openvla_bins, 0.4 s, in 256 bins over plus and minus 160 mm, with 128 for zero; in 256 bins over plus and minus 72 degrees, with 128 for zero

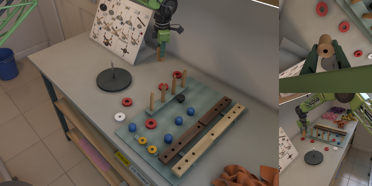R 103 -188 1111, 3 72 69, 13 68 -72, 39. Base. Camera 773, -2 -72 -69

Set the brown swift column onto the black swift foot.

54 115 119 127 118 119 76 128 128 128
